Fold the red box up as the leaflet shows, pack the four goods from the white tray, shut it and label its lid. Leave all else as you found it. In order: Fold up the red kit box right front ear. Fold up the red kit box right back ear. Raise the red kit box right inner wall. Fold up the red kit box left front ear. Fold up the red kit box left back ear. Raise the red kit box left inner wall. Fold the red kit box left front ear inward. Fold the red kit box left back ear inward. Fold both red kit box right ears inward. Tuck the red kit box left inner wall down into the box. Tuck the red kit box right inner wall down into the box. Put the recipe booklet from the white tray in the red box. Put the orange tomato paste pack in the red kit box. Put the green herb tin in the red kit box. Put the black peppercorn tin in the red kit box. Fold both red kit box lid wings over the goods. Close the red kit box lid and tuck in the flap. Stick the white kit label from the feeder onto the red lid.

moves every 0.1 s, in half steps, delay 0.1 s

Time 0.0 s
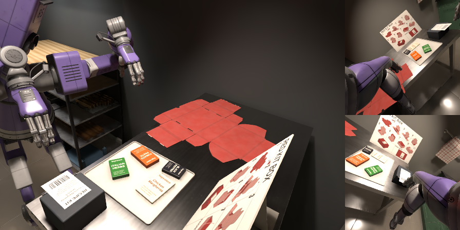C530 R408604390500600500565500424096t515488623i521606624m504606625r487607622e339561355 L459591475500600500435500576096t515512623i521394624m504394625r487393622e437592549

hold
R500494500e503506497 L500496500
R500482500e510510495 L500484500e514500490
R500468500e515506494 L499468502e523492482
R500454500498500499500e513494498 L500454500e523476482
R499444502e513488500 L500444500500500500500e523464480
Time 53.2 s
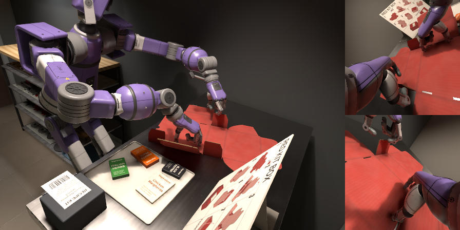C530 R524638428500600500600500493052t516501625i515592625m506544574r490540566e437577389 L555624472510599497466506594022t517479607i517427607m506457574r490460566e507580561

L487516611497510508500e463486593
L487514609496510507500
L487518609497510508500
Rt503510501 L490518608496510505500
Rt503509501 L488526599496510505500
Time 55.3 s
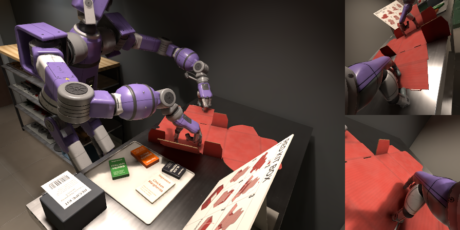C530 R524638428500600500600500492052t515501624i515593625m506544574r490540566e437577389 L548642509501599488479512597023t515480606i517427607m506457574r490460566e493581586

L500502500463500511500t502499500
Rt502507501 L502500501462500513500e491518503
L502498501461500515500
Ri502498501 L502496501462500513500t503498500
L501490498465500512500
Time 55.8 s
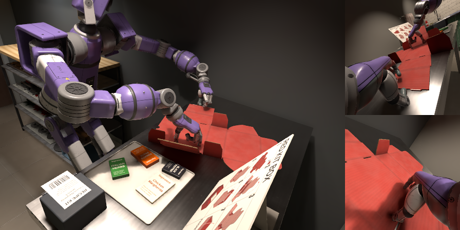C530 R524638428500600500600500492052t515501625i515593625m506544574r490540566e437577389 L549639509491591458476539589023t516480607i517427607m506457574r490460566e490585587

L500482494470500509500
Rt502507501 L496468486477500507500e492516499
L493454477484500503500e491510503
Ri502499501 L489448463491500503500e495504503
L487454456
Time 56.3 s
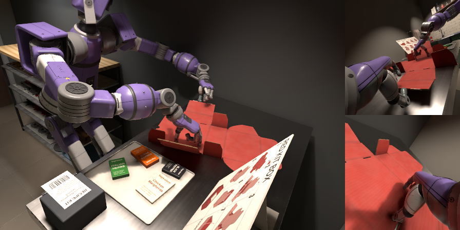C530 R524638428500600500600500492052t515501625i515592626m506544574r490540566e437577389 L548629506487582444474552582022t516479606i517427607m506457574r490460566e488588587

L485466449502500501500t503497501
Ri502500500 L486478453507500498500t502498501
Rt503506501 L501504498509500499500
L518528548509500497500t500500502i500502501
Rt502505500 L521548557509500497500t499500501i500502500m500499500
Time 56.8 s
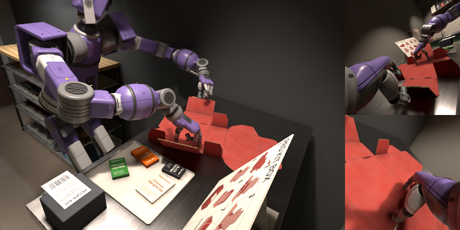C530 R524638428500600500600500492052t516501625i516593626m506544574r490540566e437577389 L547626504488585449475547584019t518477606i517428607m506457574r490460566e489586588

L514556540509500497500t499496500i500505499m500500498r500500498
L509560524509500499500t499501500i500501500m500500501r501500500
Ri501500500 L507556517509500499500t500500501i500501500m500500501r500500501
Rt501505501 L501540496507500498500t500499500i500501500m500500501r500500501
Ri501501500 L492522472505500497500t500499500i500502500
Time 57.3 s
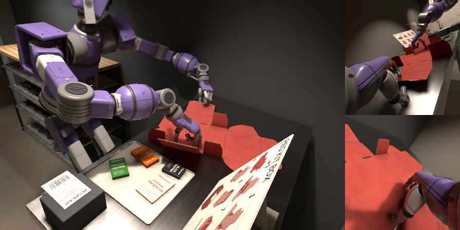C530 R524638428501600500600500492052t515501624i515593626m506544574r490540566e437577389 L549639511490589455476542587017t517475607i517431607m506457574r490460566e488589587

L486510460i500501500
L485500457t500497499i500503499m500500498r500500499e505498497
L487476464498504499500t501494498i501506498m500500497r500500497e506486502
Ri501501500 L490446472499506497500i501505499m500500497
L490426472509510492500t501494499i501505499m500500497r500500497
